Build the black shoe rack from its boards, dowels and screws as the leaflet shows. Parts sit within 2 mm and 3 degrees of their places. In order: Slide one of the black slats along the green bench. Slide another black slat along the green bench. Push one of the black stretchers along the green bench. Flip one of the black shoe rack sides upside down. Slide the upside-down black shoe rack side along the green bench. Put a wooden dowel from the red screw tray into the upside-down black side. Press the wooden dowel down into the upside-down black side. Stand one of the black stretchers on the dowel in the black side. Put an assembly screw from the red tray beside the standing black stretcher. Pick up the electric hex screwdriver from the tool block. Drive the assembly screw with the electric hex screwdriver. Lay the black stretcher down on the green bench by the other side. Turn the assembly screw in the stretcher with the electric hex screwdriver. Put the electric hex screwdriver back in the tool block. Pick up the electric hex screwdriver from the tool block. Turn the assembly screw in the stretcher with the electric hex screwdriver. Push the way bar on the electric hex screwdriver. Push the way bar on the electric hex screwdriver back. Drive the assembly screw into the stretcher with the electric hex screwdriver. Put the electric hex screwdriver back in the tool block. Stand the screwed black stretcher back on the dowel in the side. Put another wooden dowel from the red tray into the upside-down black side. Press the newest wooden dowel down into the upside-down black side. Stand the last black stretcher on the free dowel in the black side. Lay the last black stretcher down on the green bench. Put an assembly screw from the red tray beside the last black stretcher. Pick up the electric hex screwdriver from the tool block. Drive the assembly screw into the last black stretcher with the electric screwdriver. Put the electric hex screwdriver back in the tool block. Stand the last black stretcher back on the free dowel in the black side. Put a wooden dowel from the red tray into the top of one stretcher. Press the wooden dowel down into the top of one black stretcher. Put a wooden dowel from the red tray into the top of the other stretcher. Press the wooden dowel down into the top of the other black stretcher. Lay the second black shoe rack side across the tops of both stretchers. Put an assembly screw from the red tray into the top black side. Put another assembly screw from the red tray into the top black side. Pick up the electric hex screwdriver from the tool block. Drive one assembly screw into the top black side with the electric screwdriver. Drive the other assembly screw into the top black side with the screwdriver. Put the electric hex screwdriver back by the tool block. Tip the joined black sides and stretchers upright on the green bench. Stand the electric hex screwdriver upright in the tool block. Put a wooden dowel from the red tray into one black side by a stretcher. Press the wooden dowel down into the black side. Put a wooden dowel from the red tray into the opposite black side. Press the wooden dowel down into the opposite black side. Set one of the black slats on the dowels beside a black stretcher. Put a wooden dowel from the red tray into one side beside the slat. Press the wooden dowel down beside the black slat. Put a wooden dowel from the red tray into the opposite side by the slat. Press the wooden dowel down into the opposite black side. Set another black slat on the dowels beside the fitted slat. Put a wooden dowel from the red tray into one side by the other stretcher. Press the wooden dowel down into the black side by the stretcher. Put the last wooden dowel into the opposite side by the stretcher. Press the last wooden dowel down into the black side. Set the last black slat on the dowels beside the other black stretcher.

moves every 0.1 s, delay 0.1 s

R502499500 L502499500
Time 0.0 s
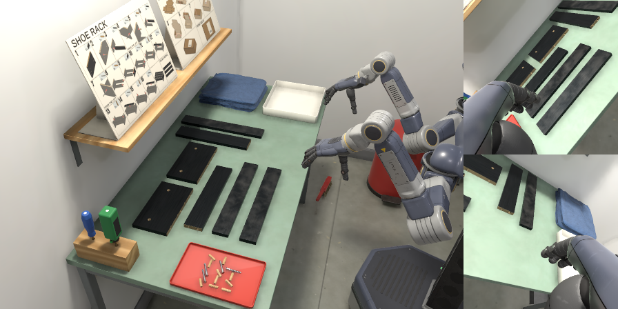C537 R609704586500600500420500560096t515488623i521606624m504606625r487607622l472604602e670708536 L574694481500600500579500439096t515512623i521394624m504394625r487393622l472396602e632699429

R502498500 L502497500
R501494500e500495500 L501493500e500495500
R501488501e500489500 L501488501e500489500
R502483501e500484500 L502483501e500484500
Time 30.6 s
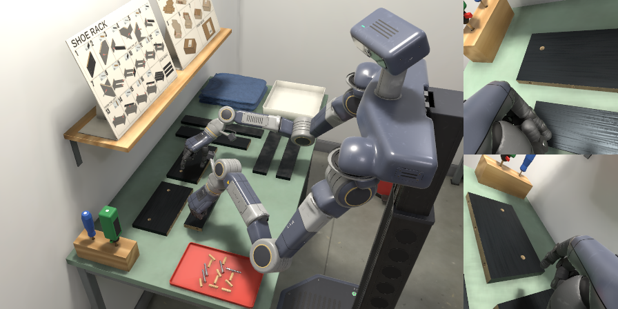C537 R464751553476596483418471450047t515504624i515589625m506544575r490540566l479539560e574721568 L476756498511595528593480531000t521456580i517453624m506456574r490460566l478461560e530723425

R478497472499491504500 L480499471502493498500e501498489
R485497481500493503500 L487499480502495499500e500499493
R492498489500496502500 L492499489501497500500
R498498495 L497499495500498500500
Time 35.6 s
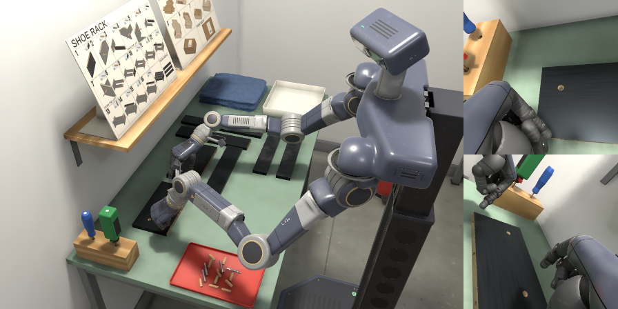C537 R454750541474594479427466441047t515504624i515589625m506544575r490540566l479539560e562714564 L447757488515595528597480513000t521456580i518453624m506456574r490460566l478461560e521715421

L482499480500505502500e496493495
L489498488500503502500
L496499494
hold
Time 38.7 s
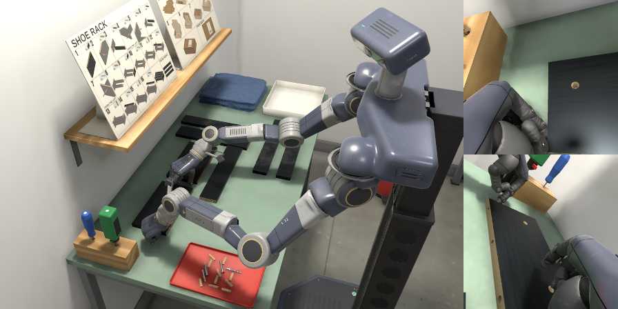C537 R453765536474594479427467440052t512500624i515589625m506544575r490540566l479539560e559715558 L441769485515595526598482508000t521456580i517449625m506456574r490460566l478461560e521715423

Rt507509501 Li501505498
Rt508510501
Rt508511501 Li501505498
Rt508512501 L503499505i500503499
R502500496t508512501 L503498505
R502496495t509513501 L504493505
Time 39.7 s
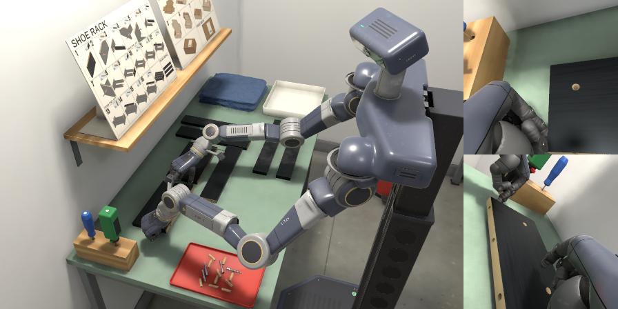C537 R454761537474594479428467439051t514500624i515589625m506544575r490540566l479539560e561716560 L441764484516595526598482508000t521456580i517450625m506456574r490460566l478461560e521714422

R509456492499497500500t509517500 L510456503
R512455492498498500500t508518500 L513455503
R516457491498497500500 L519458501501501499500i501508497
R526465489499497500500t507519500 L529467498
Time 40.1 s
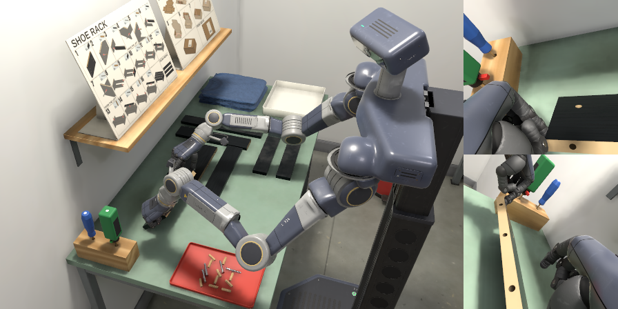C537 R458743535475594478430466437050t516501624i515589625m506544575r490540566l479539560e563716563 L444746483515595526598482508000t521456580i517448626m506456574r490460566l478461560e519712419

R536475486499497500500 L538476496
R542486484499497500500t507519500 L544487495
R544494484499497500500t507520500 L546495495
R545498484498497500500 L547499494
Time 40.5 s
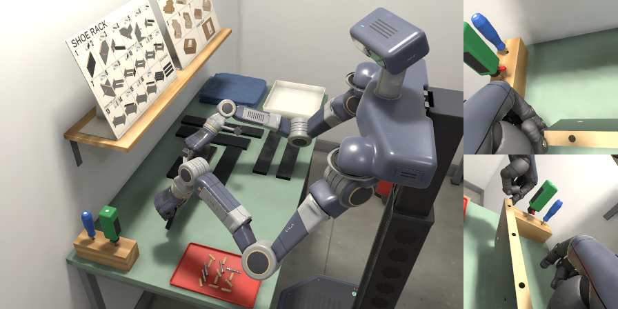C537 R471733532476594477433467433050t516502624i515589625m506544575r490540566l479539560e571721565 L458736480515595526598482508000t521456580i517449625m506456574r490460566l478461560e524715414

R545498484498497500500t506521500 L547499494
R545498484499497500500 L547499494i502510497
R545498484499497500500 L548500494
R545498484499497500500t506521499 L548500494i502512496
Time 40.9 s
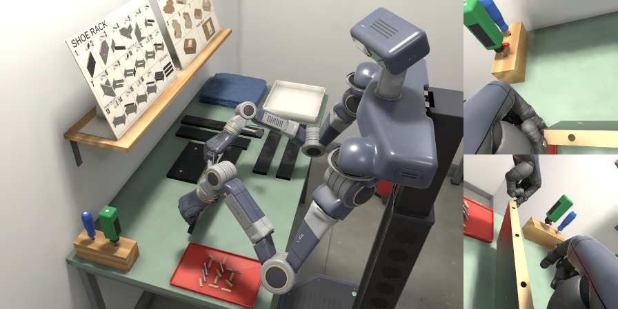C537 R491733527476594476436466431048t516503624i515589625m506544575r490540566l479539560e585730561 L477735475515595526598482508000t521456580i516448626m506456574r490460566l478461560e536724411

R545499484499497500500t506521499 L548500494i502511496
R545499484499497500500t506521499 L547500494
R545499484499496499500t506521499 L547500494
R545501484498496499500t506521499 L547503493
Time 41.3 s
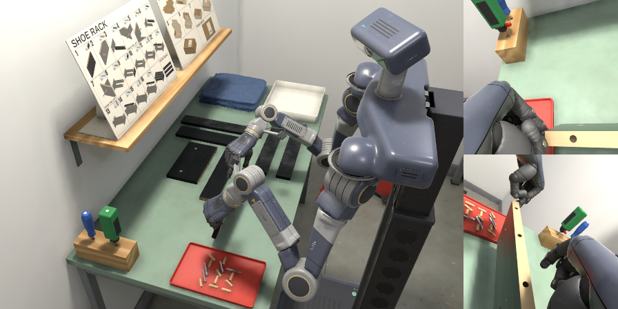C537 R510733522477594475439466428048t515503624i515589625m506544575r490540566l479539560e599736552 L496735470515595526598482508000t521456580i517452625m506456574r490460566l478461560e552732412

R540506486498497500500 L542508495
R518514492499497500500 L521515502
R495521498499497500500t505521499 L497521509
R475520505499496500500 L477522514
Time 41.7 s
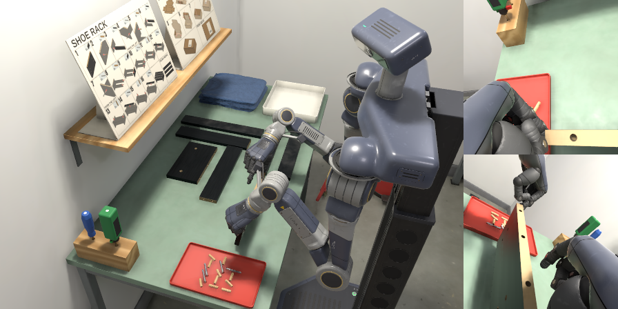C537 R525736518478594474442466426048t516504624i515589625m506544575r490540566l479539560e609739539 L510739466515595526598482509000t521456580i517453624m506456574r490460566l478461560e577739428

R464515508499496500500 L466517516
R462518507499497500500 L463518516
R465525506499497500500 L467524517i501506497
R471530505499497501500 L474530516
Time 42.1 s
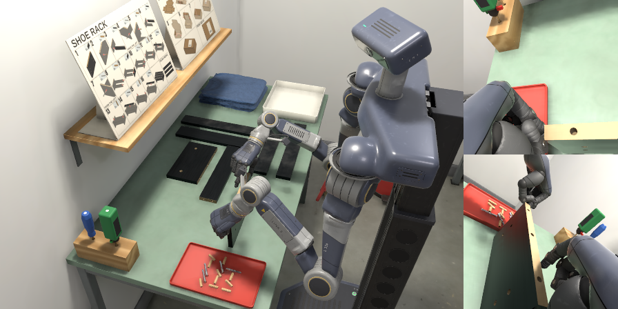C537 R511744523480594473446467423045t515506624i515589625m506544575r490540566l479539560e601737549 L496747471516595526598482508000t521456580i518456623m506456574r490460566l478461560e563736415

R479535502499497501500t504518500 L480533514i501504498
R485531502499498501500 L485531509i500501499
R490524500499498501500t501504500 L491525506i500501499
R494520498500497501500t501500501 L497521505i500501499
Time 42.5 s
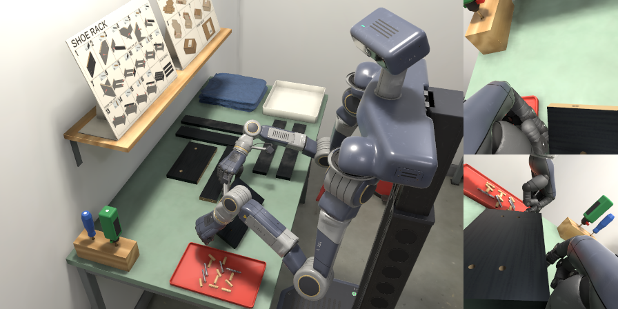C537 R501757526482594472449466421033t519519624i515590625m506544575r490540566l479539560e595735554 L486760475517595526598481507000t521456580i518458622m506456574r490460566l478461560e559735415

R497516497500497501500t500497501 L499517505i500501500
R501512497500497501500t499495501 L498513506i500501500
R506508496500497500500t498495500 L496509509i500501500
R515504495500497500500t498495500 L491505514
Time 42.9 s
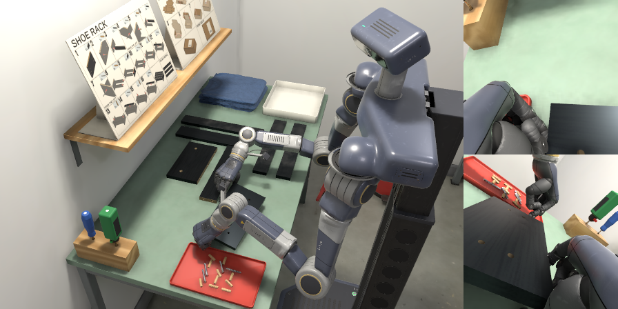C537 R499765526482594470453465419038t520513625i514588625m506544575r490540566l479539560e593735555 L484767477517595526598481507000t521456580i518456623m506456574r490460566l478461560e560736416

R522502494501497500500t499495500 L487501518i500501500
R524502494500497500500t500492500 L484499522i499496502
R523502493500497500500t500491499 L485499526i499497501
R521502490500497500500t502491499 L487499527i500497501
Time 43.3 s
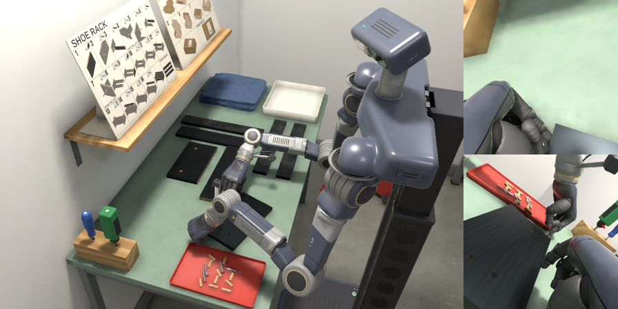C537 R506765524483594470456465417040t515511625i515589625m506544575r490540566l479539560e598737551 L478769484517595526598481507000t521456580i518455623m506456574r490460566l478461560e549732416

R519503488500497499500t503491499 L489498527
R516503485499497499500t504492500 L490498527i500498501
R513503483499497500500t505493500 L491499527
R510504479499497500500 L491499526
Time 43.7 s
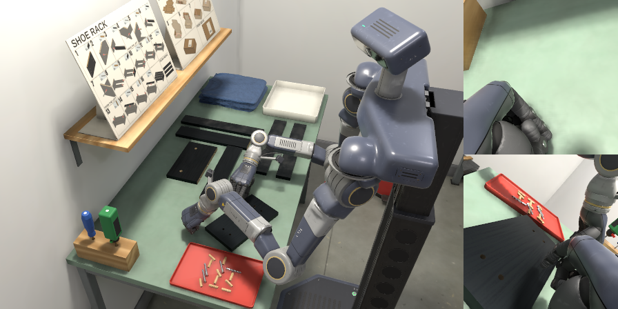C537 R514765519484594470460466415047t512504624i515589625m506544575r490540566l479539560e603738546 L473769496517595526598481507000t521456580i518454624m506456574r490460566l478461560e537728422

R506504474499498499500 L492499523
R501505468 L491499517
R497505466t506502501 L492499510
R498505476t505504501 L495499504
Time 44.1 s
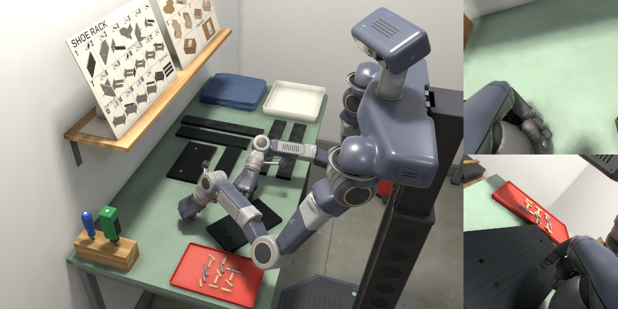C537 R515765510485594471462467414053t513498624i515589625m506544575r490540566l479539560e604739544 L469768507516595526598481507000t521456580i518453624m506456574r490460566l478461560e530724429

Rt504506501
Rt504509501
Rt504511501
Rt504511501
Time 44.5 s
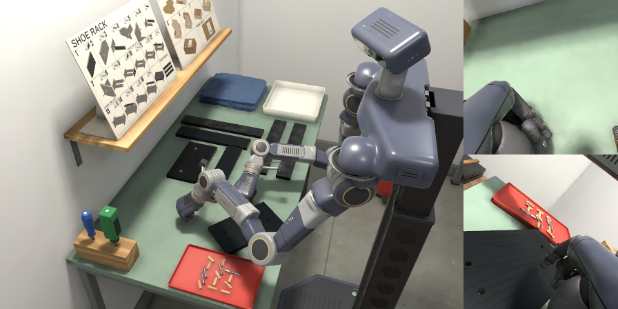C537 R514765505486595471462468413054t515497624i515589625m506544575r490540566l479539560e604738544 L467768508516595526598481507000t521456580i518453624m506456574r490460566l478461560e528723430

R501504496t504511501
R498504487t503510501 L498499502
R493503474 L495499505
R488503466 L495499509
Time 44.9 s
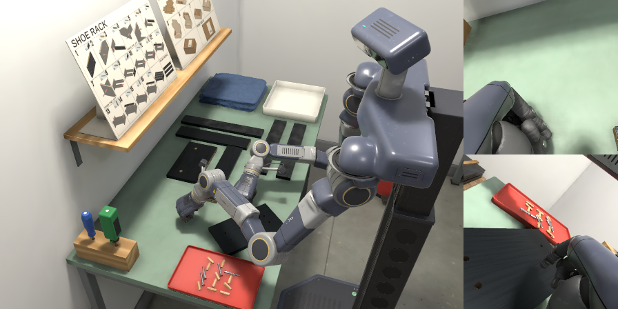C537 R514765503486594470462467414047t517504624i515589625m506544575r490540566l479539560e603738544 L467768508516595526598481507000t521456580i518453624m506456574r490460566l478461560e528723430

R486502466 L496500512
R485502470t500502500 L498499511
R485502476 L500499507
R488502483t499500500 L502499504
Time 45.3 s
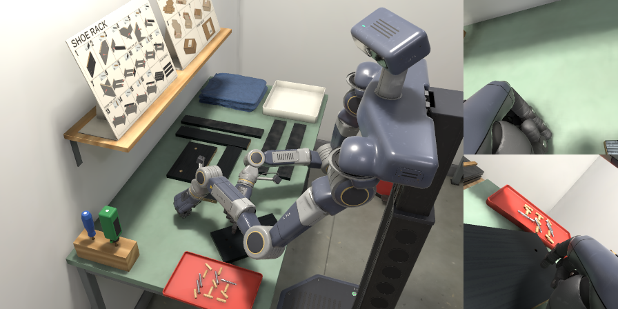C537 R508765489486594470462467414043t519508625i515589625m506544575r490540566l479539560e595737547 L465768513516595526598481507000t521456580i518453624m506456574r490460566l478461560e525720434

R491502490t499500500 L502499501
R495502495t499499500
R498502498499500501500t499499500
Rt499499500
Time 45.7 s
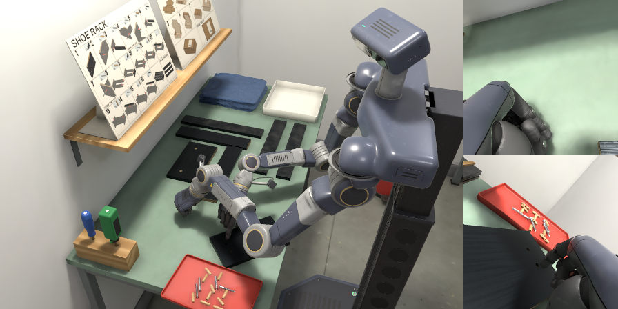C537 R504765485486594470462467414045t519507624i515589625m506544575r490540566l479539560e590735548 L465768514516595526598481507000t521456580i518453624m506456574r490460566l478461560e525720435

Rt499499500
Rt498498500
hold
hold
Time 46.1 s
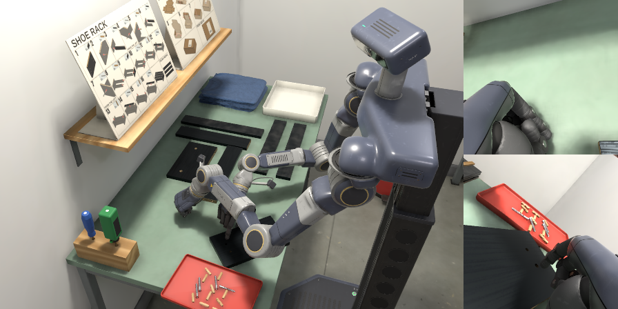C537 R503765484486594469462466414046t520506624i515589625m506544575r490540566l479539560e590735548 L465768514516595526598481507000t521456580i518453624m506456574r490460566l478461560e525720435

Rt497498500
Rt497497500
hold
hold
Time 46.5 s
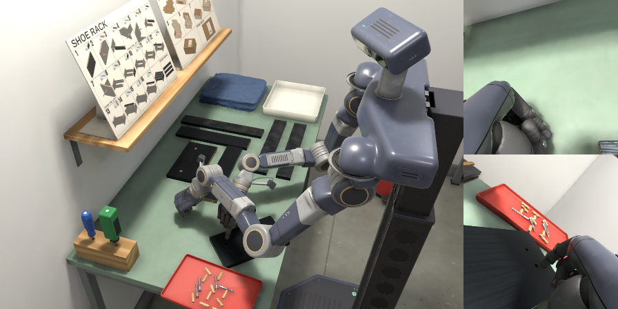C537 R503765484486594469462466414046t519505624i515589625m506544575r490540566l479539560e590735548 L465768514516595526598481507000t521456580i518453624m506456574r490460566l478461560e525720435

Rt496497500
R501503500
Rt496496500
R501498501 L500495497
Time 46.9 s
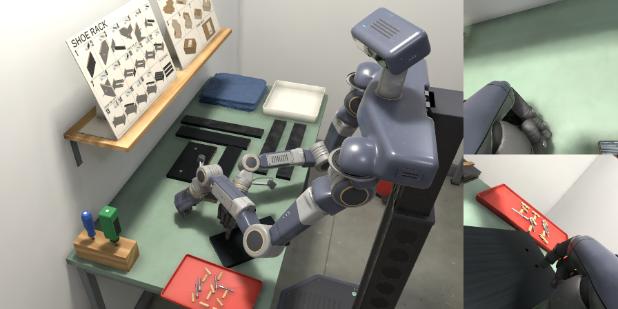C537 R503765484486594469462466414046t519505624i515589625m506544575r490540566l479539560e590735548 L465768514516595526598481507000t521456580i518453624m506456574r490460566l478461560e525720435

R501487502t496496500 L499485493
R503475506500502500500t498498500 L499476487499502502500
R506469515502505498500t499502500 L502470479497505505500
R510475524504510496500 L506469475496508507500
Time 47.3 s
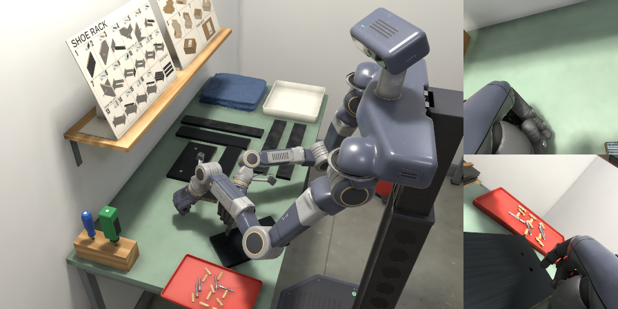C537 R504760486486594470461466414050t515501625i515589625m506544575r490540566l479539560e590735548 L464762511515595526598483506000t521456580i518453624m506456574r490460566l478461560e525720432

R512487531506514495500 L509475474494511509500e506503476
R513496535507515494500 L510480474493512511500
R512499537507516493500t500501500 L511482475493513511500
R512499537507517493500 L513483475493514511500
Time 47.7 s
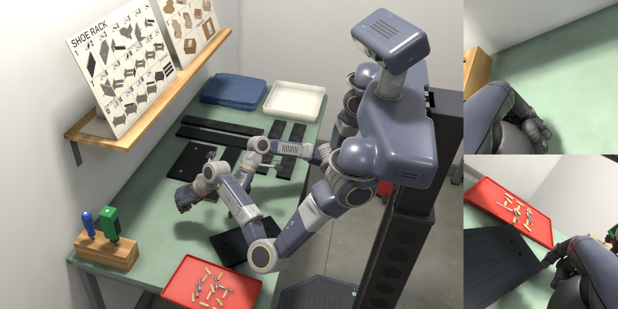C537 R508753499488597480443476421048t515504625i515589625m506544575r490540566l479539560e597738547 L467751499505599516600496492000t521456580i518453624m506456574r490460566l478461560e528722422

R512499536507517493500 L515486476493514510500
R511499536507516494500 L518490478494515508500e519505476
R507500536506517494500 L522495480495517506500
R502501536505518495500 L525500483496518503500
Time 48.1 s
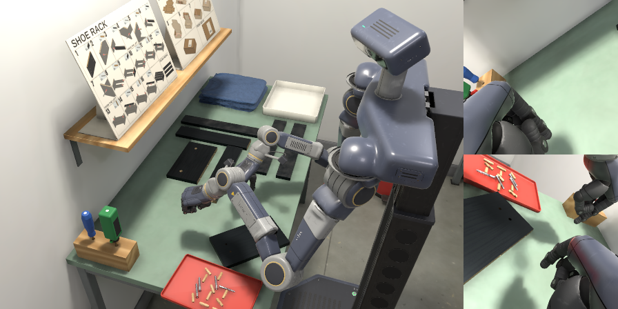C537 R513753515493599492423490437047t515504625i515589625m506544575r490540566l479539560e603739543 L473745488492599507595510470000t521456580i518453624m506456574r490460566l478461560e537725412

R498501535504518496500 L528505487497518500500
R494502533503518497500 L530509490497518499500e525503482
R489502532502518498500 L532511492498518498500e523500481
R486503531501519499500 L532513492498518497500e521497480
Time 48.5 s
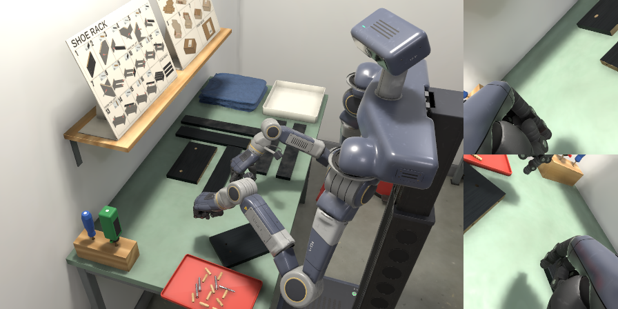C537 R513753531498600498408498460047t515504625i515589625m506544575r490540566l479539560e604739543 L485747482491599504583510445000t521456580i518453624m506456574r490460566l478461560e549728403

R484503531500519500500 L532513491497518497500
R483503531500519500500 L532513491497519497500
R483503530501519500500 L532513492498519497500
R483503530501519500500 L531513492498517497500
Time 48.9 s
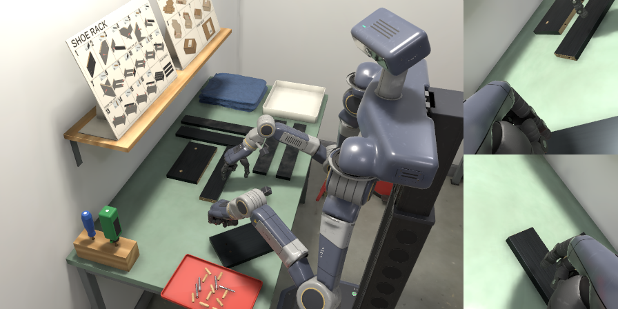C537 R505755545500600499401499488047t515504625i515589625m506544575r490540566l479539560e600738546 L499753478495600503565505424000t521456580i518453624m506456574r490460566l478461560e558725394

R483503530500519500500 L528511493498515497500
R484503529500518501500 L522508494498513498500
R486503526500516501500 L515506496499509499500
R489502521500513500500 L510504498500505499500
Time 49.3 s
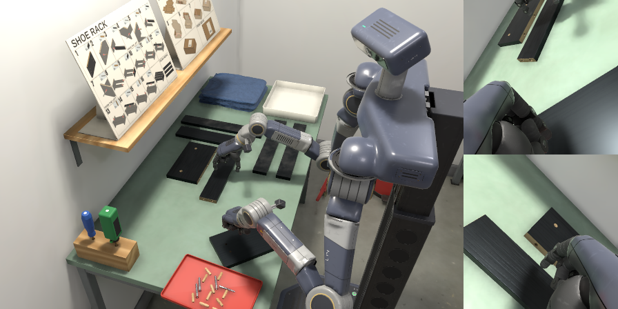C537 R498756558499600499401500517047t515504625i515589625m506544575r490540566l479539560e595736550 L510758475499600500545501411000t521456580i518453624m506456574r490460566l478461560e561720386

R493500514501509500500 L505501499500502499500
R496500508501505500500
hold
hold
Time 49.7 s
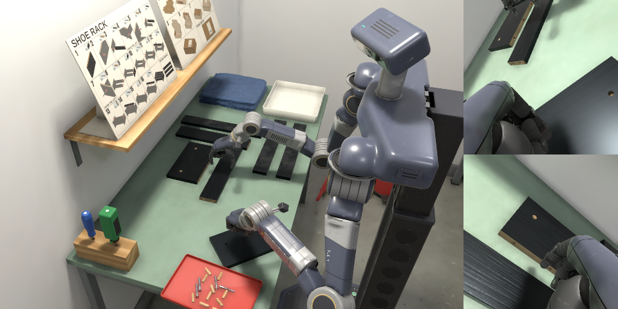C537 R494757565500600499405500531047t515504625i515589625m506544575r490540566l479539560e591735552 L513759474500600500541500409000t521456580i518453624m506456574r490460566l478461560e561719384

hold
Lt500500502i499496501
Lt497503519i497476504m499497511r500500504
Lt496523538i499448500m498477533r499493526l500501514
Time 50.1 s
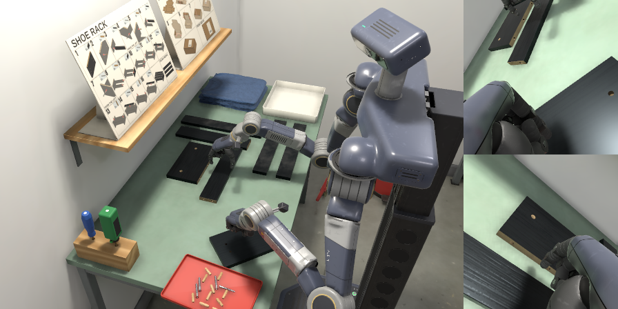C537 R493757565500600500405500531047t515504625i515589625m506544575r490540566l479539560e591735552 L513759474500600500541500409000t521456582i517451625m506456575r490460567l478461560e561719384

Lt496554537i502433488m497439539r497457547l497483538
Lt496575508i504444481m499426523r497420536l493442541
Lt497557492i505470485m500436500r498424513l490418512
Lt498531485i503485489r502455494l492432486
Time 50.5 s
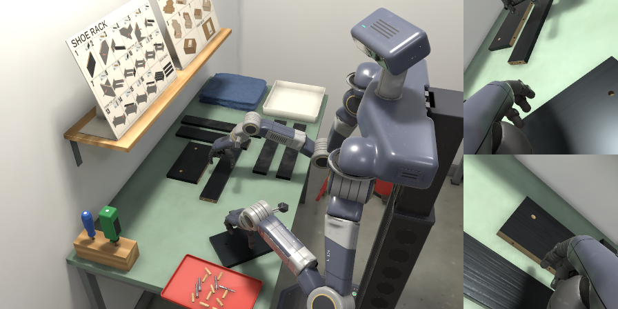C537 R493757565500600500405500531047t515504625i515589625m506544575r490540566l479539560e591735552 L513759474500600500541500409096t516516620i518379614m504391616r486403616l473427606e561719384

Lt499513490m500487495r501482492l498467478
Lr501490495l501490489
L501504500r500493496
L501513501
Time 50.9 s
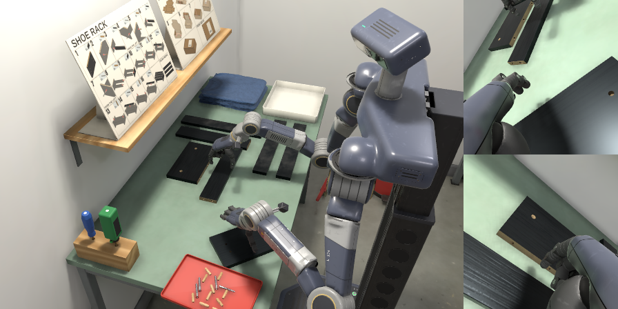C537 R493757565500600500405500531047t515504625i515589625m506544575r490540566l479539560e591735552 L513759474500600500541500409096t515536607i521370607m504370608r488371606l469377586e561719384

L501521502
L501525502
L501522501
L501514500
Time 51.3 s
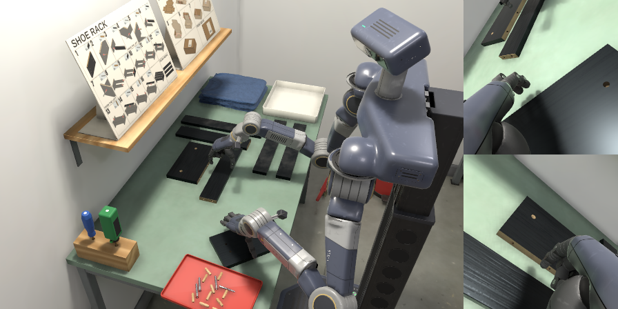C537 R493757565500600500405500531047t515504625i515589625m506544575r490540566l479539560e591735552 L513768475500600500541500409096t515536607i521370607m504370608r488369604l470377586e563720385

L501507499
hold
L501500500
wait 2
Lt500494506i500508507m500508507r500507506l502507508
